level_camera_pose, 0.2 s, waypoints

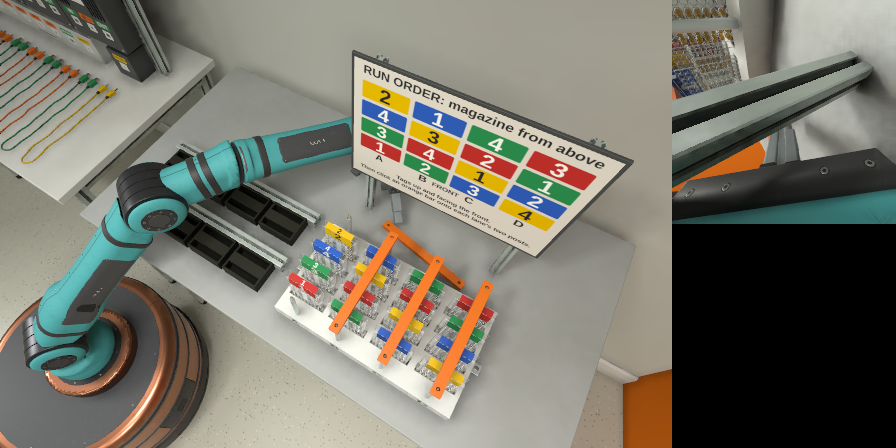R 125 871 487, 13 53 -84, -7 85 52, 0. Base. Camera 905, -3 88 48, 100 3 0
R531718372513553416493585552000 B500500500

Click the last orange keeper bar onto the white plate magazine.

R529718368508549413495587549000
